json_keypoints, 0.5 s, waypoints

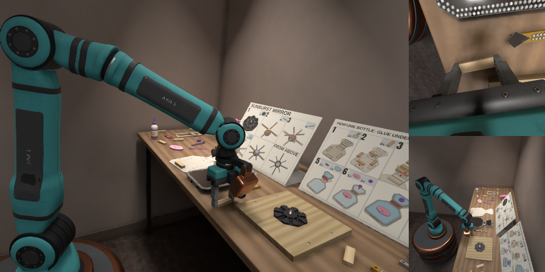R 531 -315 15, 0 0 -100, 100 -4 0, 59. Base. Camera 68 -783 408, 60 76 -27, 79 -61 6
{"arm": {"points": [530.5, -315.1, 135.2, 491.2, -313.5, 15.1, 570.1, -316.6, 15.2]}, "base": [0.0, 0.0, 0.000]}

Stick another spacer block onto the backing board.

{"arm": {"points": [533.9, -306.2, 172.9, 499.4, -304.6, 52.9, 568.4, -307.4, 52.9]}, "base": [0.0, 0.1, 0.000]}
